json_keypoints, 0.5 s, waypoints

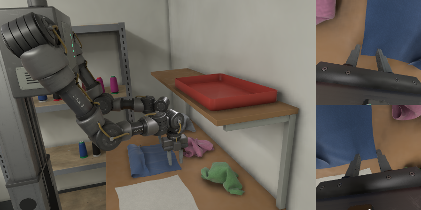R 510 -81 32, 0 0 -100, 100 -1 0, 41. L 520 145 32, 0 0 -100, -100 2 0, 40. Base. Camera 258 -959 592, 20 93 -30, 97 -23 -7
{"right": {"points": [510.2, -80.7, 152.2, 480.1, -80.1, 32.1, 540.6, -80.9, 32.2]}, "left": {"points": [519.6, 145.4, 151.8, 489.5, 146.0, 31.8, 549.9, 144.9, 31.8]}, "base": [0.0, 0.0, 0.000]}

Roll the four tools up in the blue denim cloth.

{"right": {"points": [519.7, -81.9, 133.2, 489.4, -81.4, 13.3, 549.9, -82.4, 13.2]}, "left": {"points": [529.1, 146.1, 132.8, 499.0, 146.5, 12.8, 559.4, 145.5, 12.9]}, "base": [0.1, 0.0, 0.000]}
